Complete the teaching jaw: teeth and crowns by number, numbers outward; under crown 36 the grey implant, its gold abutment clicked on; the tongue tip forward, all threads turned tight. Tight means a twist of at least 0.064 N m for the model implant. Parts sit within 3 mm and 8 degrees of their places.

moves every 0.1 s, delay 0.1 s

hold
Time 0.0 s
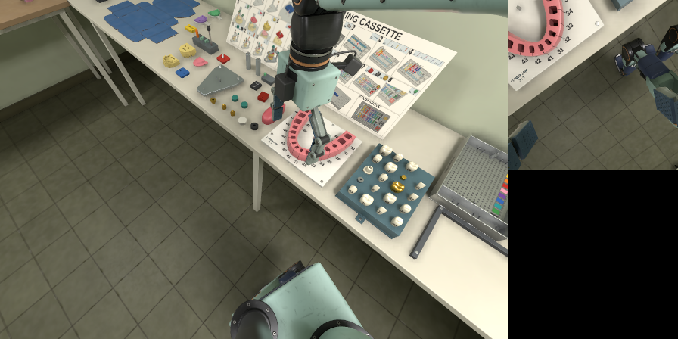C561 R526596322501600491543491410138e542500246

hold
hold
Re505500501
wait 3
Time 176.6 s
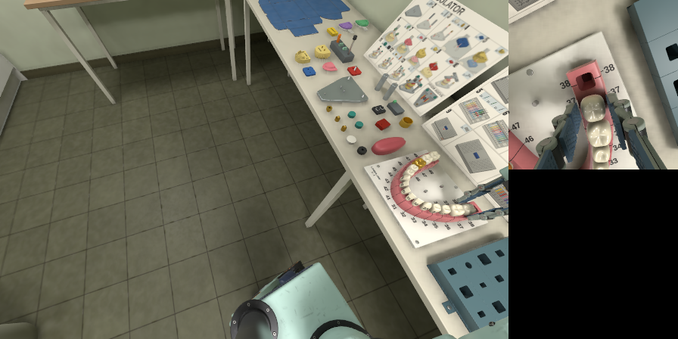C561 R651633294500600500512500401037e589517254

R502474498500502500500
R506480492500507501500
R512489482500515501500
R522494469500527500500
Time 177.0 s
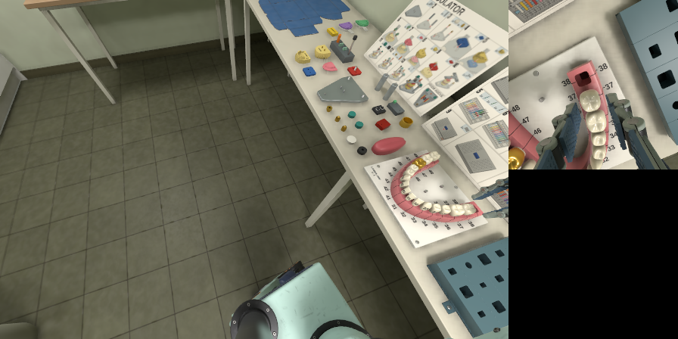C561 R653624292500600500505500400037e587514251

R528497459500536500500
R531499454500540500500
R532500452500541500500
R532501453500541500500
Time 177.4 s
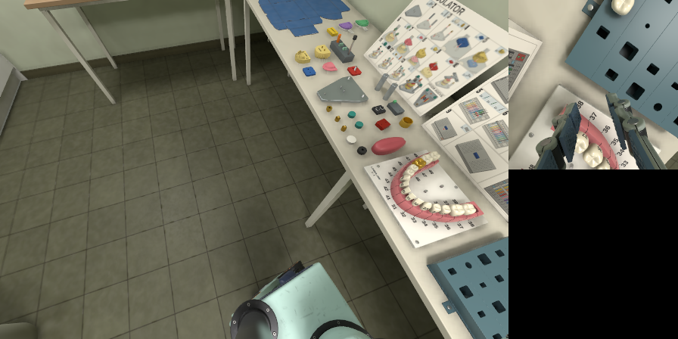C561 R665623274500600500453500412037e590514248

R532504452500541500500
R531508454500540500500
R527511460499535500500
R519514472499525500500
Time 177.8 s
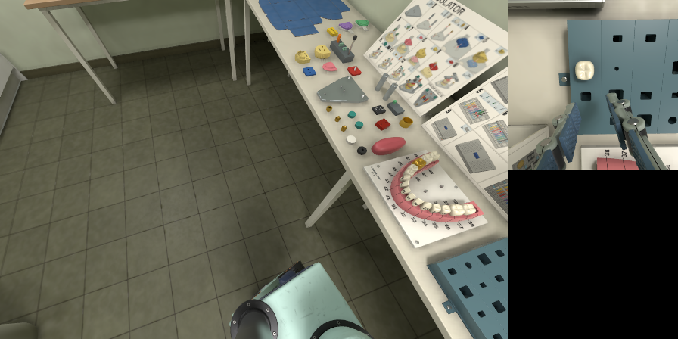C561 R678625254499600500411500454037e597519245

R511513484499515499500
R505507494
hold
R500500500
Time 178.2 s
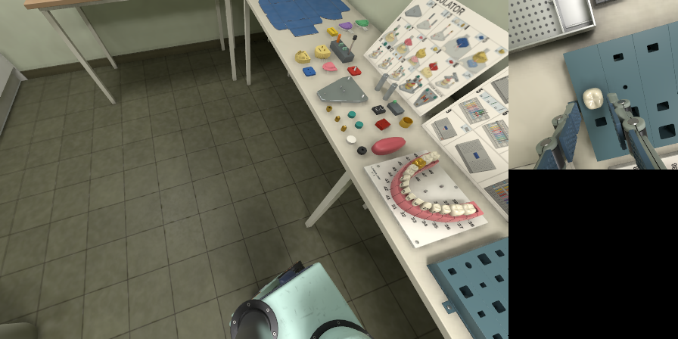C561 R683629248500600500404500472037e603523245

hold
R500504500
R500513500
R500521499
R500520499
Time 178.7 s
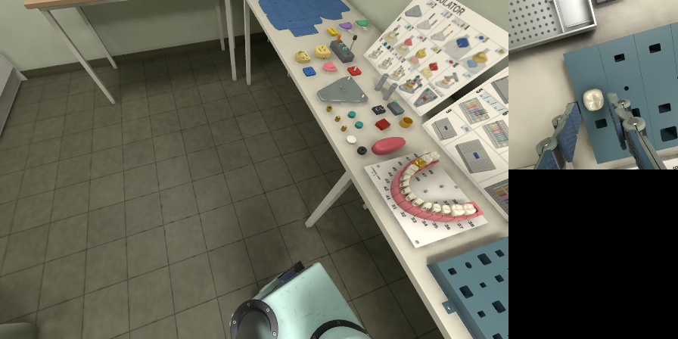C561 R683631248500600499404500471037e603523245

R500515500
R500508501
R499504501501500500486
hold
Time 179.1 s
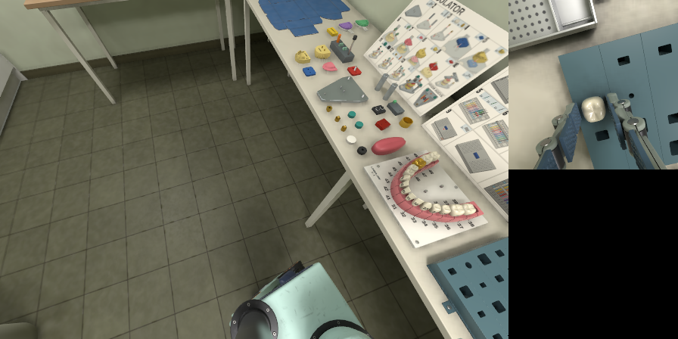C561 R683638248500600499404500471037e605526246

R500500500
hold
hold
R500500500500500500494
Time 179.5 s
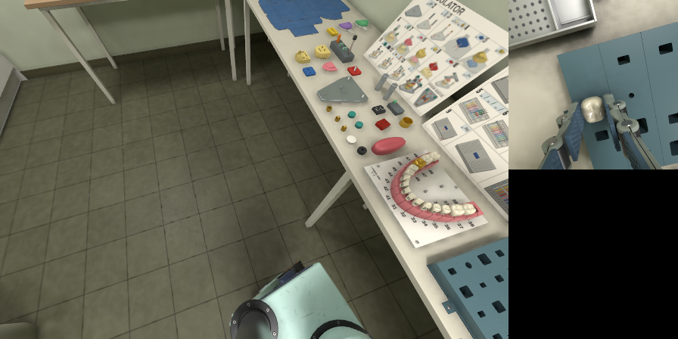C561 R682638248500600500404500471027e605526246

hold
hold
R500490500
R500480500
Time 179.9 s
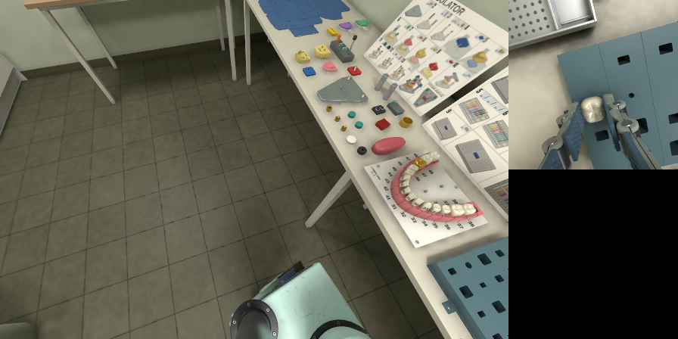C561 R682638248500600500404500471027e605526246

R500468500
R500461501500499500500
R497462506500494500500
R493468513499487500500
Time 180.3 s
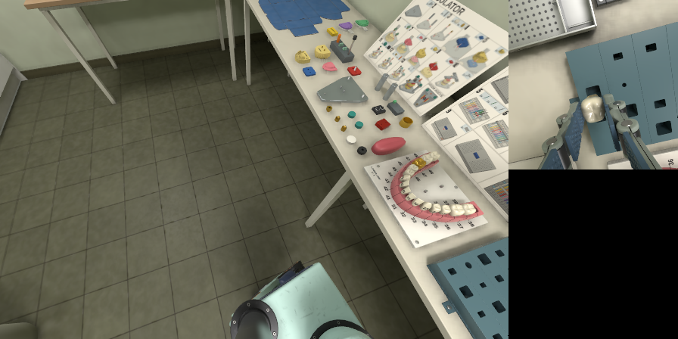C561 R682624249500600500405500470027e601521244

R486478528499475500500
R480488541500465501500
R476496548500459501500
R476500548500457500500
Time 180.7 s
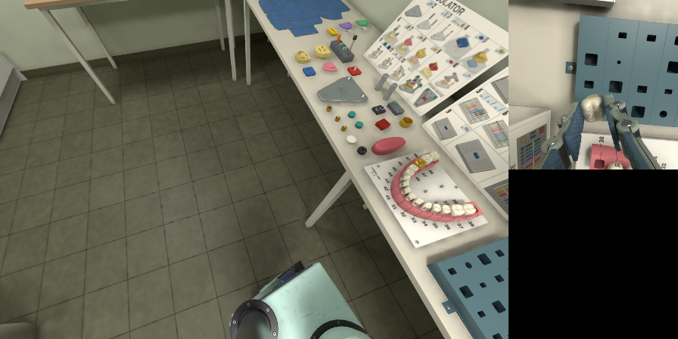C561 R676616262500600500425500434027e595516245

R476501548500456500500
R476502549500456500500
R477505548500457500500
R478508544501461500500
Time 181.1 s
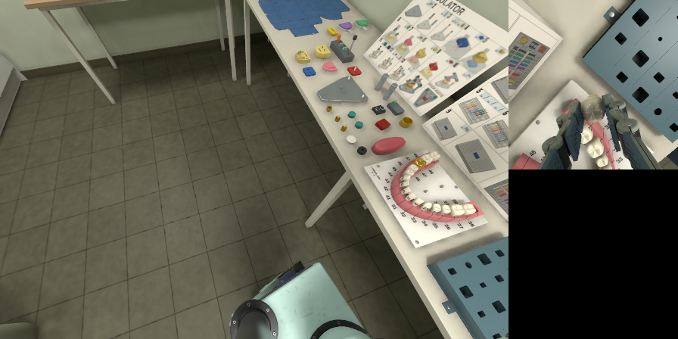C561 R665616283500600499482499402027e591515248

R484510532501471500500
R490510520501482500500
R496506509500492501500
hold
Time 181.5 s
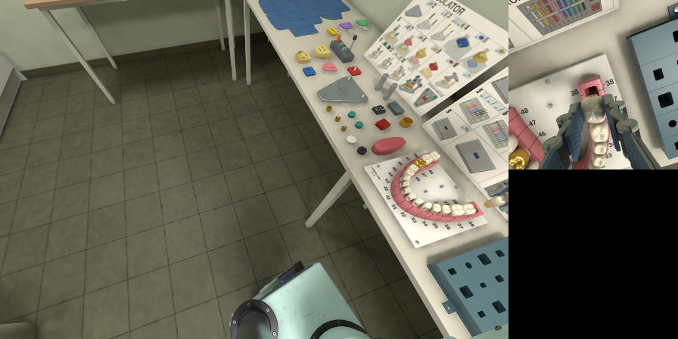C561 R659620295500600500520500402027e590516252

R500500499500500500500
R500500499
hold
R501502500500500500500
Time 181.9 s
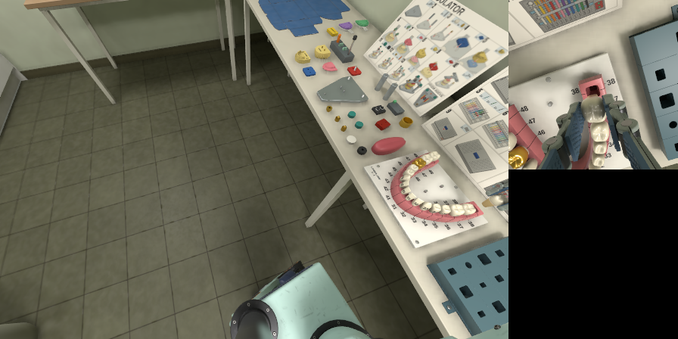C561 R659621296500600500521499402027e591517252

R501511500
R500521500500500501500
R500526500
R500526500
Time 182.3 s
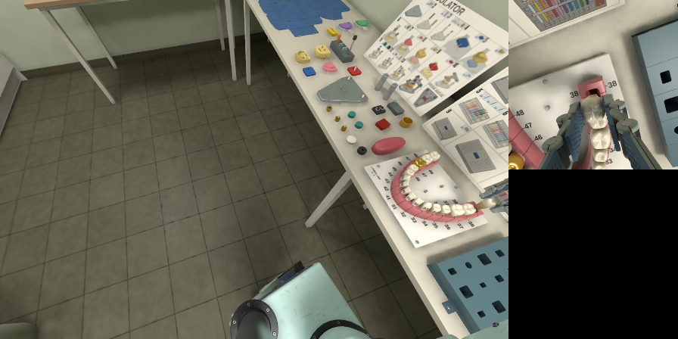C561 R659627296499600499521499402027e592518253

R500520500
R500514500
R500509500
R500506500
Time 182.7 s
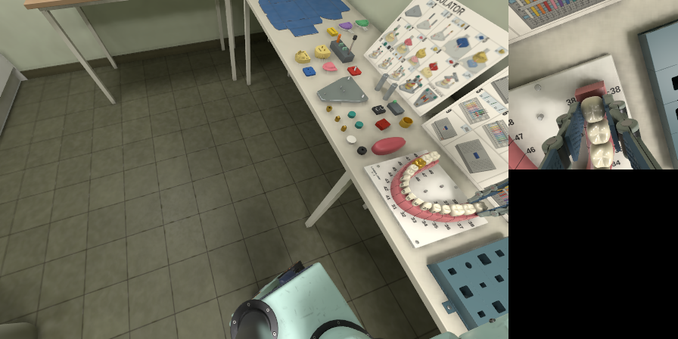C561 R659635296499600499521500402027e595521255

hold
hold
R500501500500500500510
R500501500500500500508
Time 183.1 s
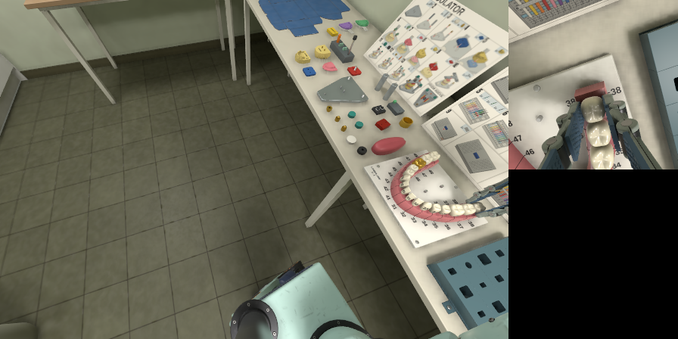C561 R659635296499600499521500402027e595522255

hold
hold
R500499500
R500493500
R500486500
